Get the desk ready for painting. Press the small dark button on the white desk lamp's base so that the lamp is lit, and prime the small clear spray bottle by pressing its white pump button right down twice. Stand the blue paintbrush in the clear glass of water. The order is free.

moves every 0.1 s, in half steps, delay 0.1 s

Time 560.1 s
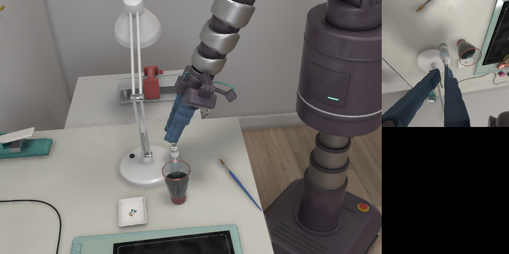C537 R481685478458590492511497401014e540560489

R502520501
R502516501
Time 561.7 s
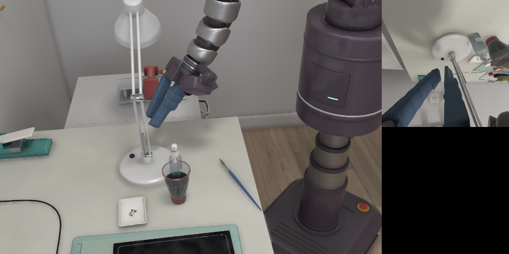C537 R464690501441575469550503414014e523570522

R430558482477462521500
R450550475482472515500
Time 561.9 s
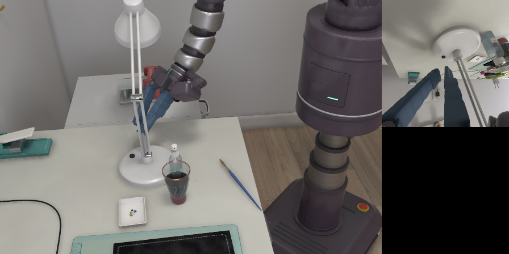C537 R455697500443567454563501423014e513583537

R469538478490484510500
R484520487494496506500
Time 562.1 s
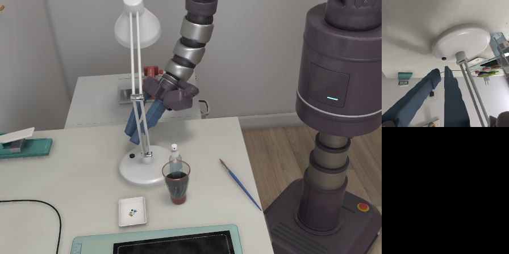C537 R450703497445562444571500429014e507594544

R496506495
R499500502
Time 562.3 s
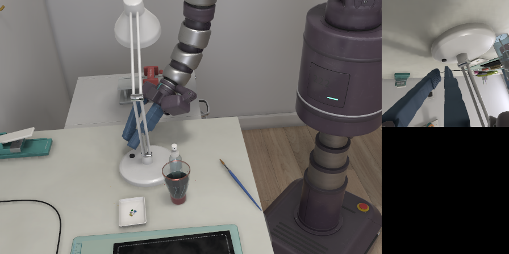C537 R449705496444560443571499430014e506599545

hold
hold
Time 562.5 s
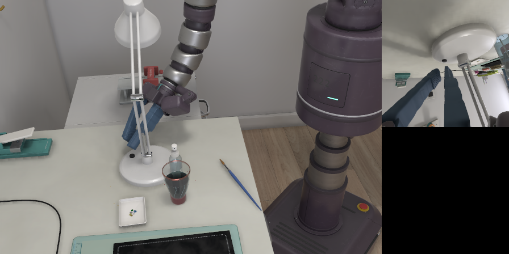C537 R449705496444560443571499429014e506600545

hold
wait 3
R498504499
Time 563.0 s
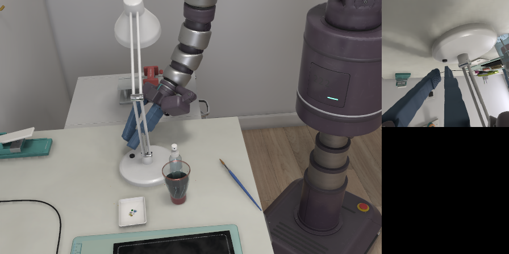C537 R449705496444560443571500429014e506600546

R496512500
R496514503
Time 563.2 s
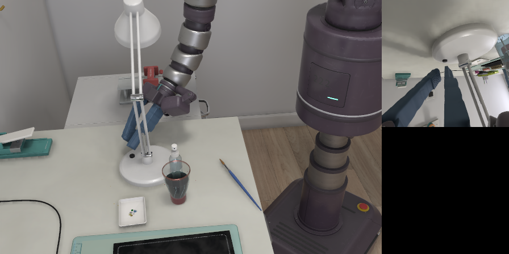C537 R448706496444560443571499429014e506600545

R499510502
R502510501
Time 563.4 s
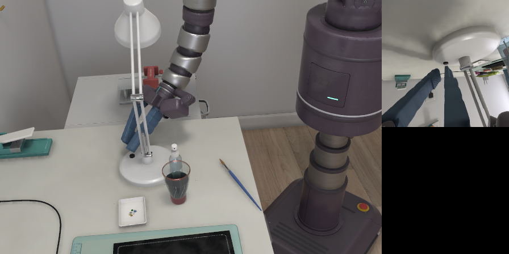C537 R448708496444560443571499429014e505603546

R503510499
R502506501
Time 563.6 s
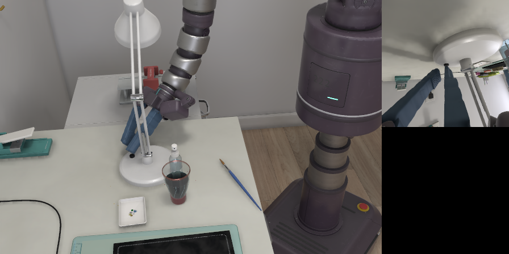C537 R448709496444560443571499429014e505604546

R504506500
hold
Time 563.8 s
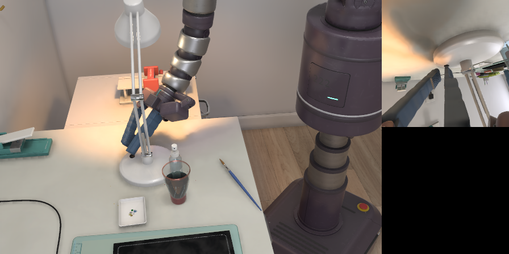C537 R447710496444560443571500429014e505605546

R504504500
hold
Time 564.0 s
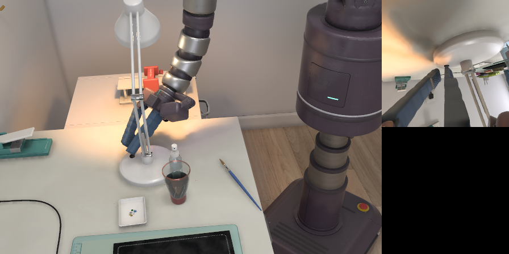C537 R447710496443560443571500429014e505605546

hold
R517482511506500497500
R531460522514500496500
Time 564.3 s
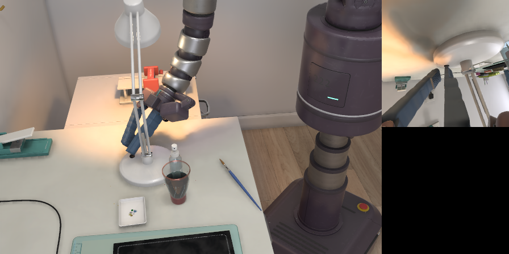C537 R448710496444560443571500429014e505605546

R549448527529498493500
R565452531544498486500
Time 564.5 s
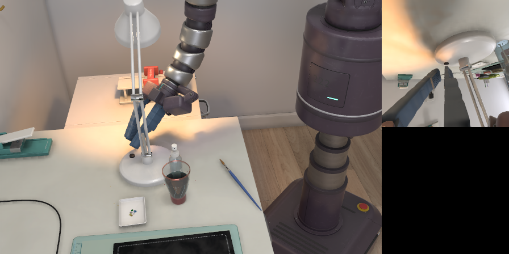C537 R453705500446567450571505430014e508593543

R572460531554498482500
R577476527559496480500
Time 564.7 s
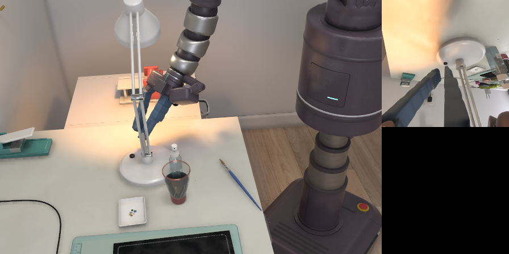C537 R459701503449576460572512431014e511586538

R582486513563488478500
R593492497562482475500
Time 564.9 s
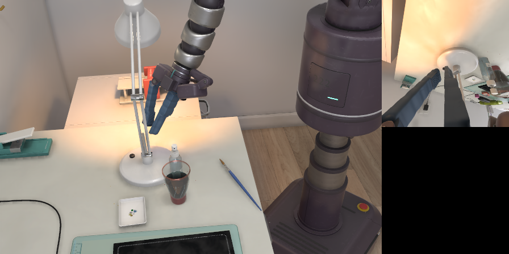C537 R470699506458588480576522439014e520572519

R602496477556472474500
R610500454547462469500
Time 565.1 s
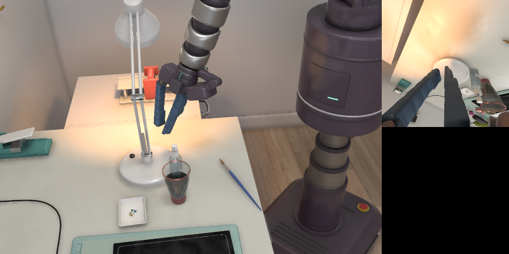C537 R477699505465593491581526448014e522570514

R611508440539456467500e505492446
R612516430531452465500e507510442
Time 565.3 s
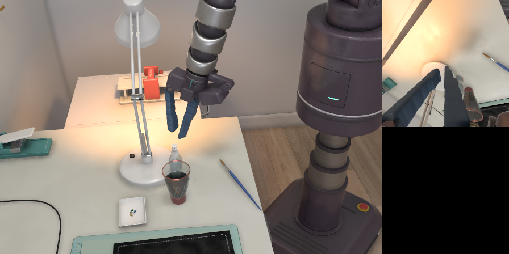C537 R491700497478598503593522469014e526566503

R610518426523450462500
R600518427516450463500
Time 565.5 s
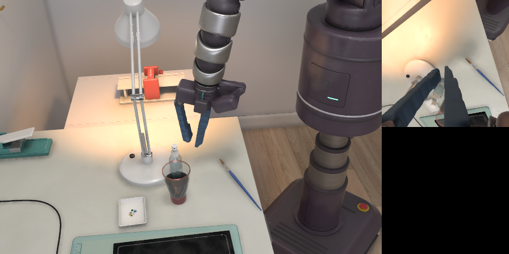C537 R503702489490599509599511488014e527568497

R595522436511450460500
R585524446503450461500
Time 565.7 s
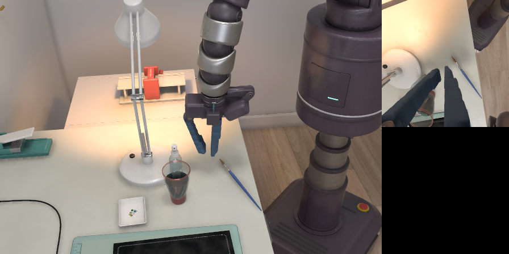C537 R513704482503599512600496508014e528573493

R571528459496452461500
R560532467493454464500
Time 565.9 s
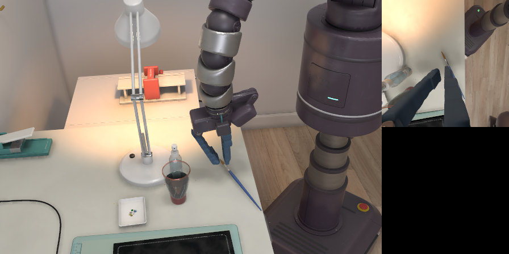C537 R519707479512598513597485521014e528575491

R547536478493466471500
R531532490495480484500
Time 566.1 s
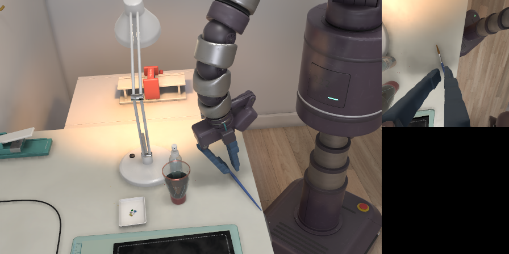C537 R525711475524596513589473536014e528582487

R515522497498490495500
hold
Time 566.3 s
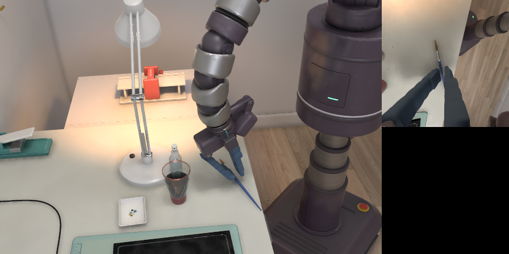C537 R527714475528595513586469542014e529587484

R503498499
hold
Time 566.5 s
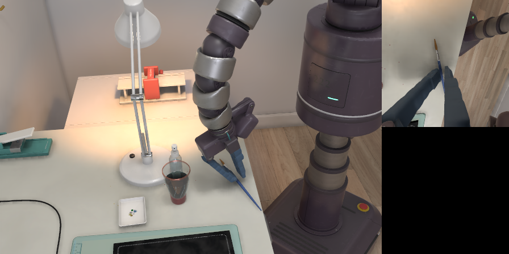C537 R528715474527595514585469542014e529588482

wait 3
R501498503
hold
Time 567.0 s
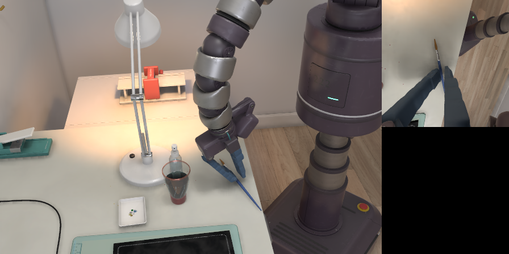C537 R528715474527595514585470542014e529588483

R501496503
hold
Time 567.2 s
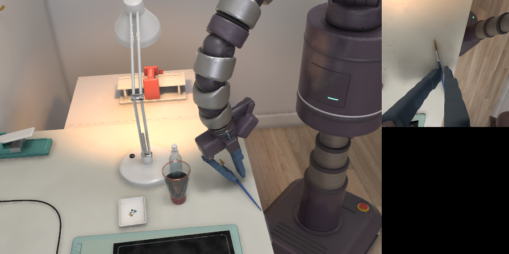C537 R528715474527595514585470542014e529588483

hold
R500498500
R498502499499500502500
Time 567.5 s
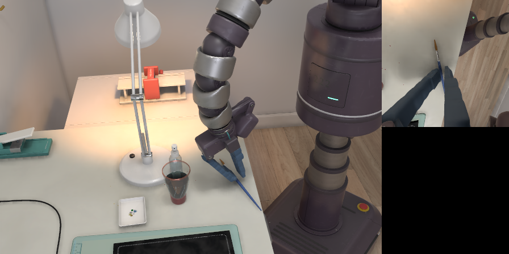C537 R528715475527595514585470542014e529588483

R497504498
R497506498499500502500
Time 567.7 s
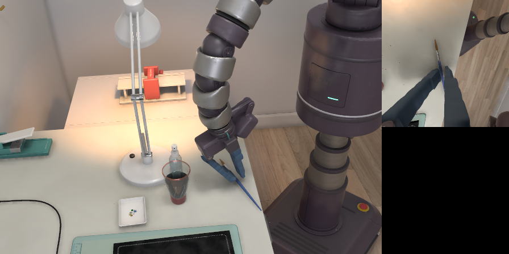C537 R527715474527595513586470542014e529588483

R498508499
R502508501
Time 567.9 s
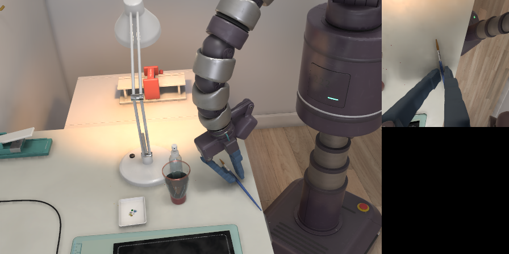C537 R527717474526596513586470542014e529590482

R502508501
R502508501
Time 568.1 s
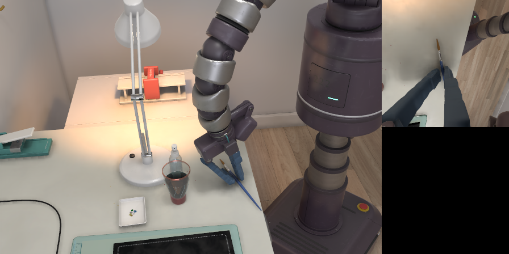C537 R527717474526596513586471542014e529590482

R502508501
R502508501
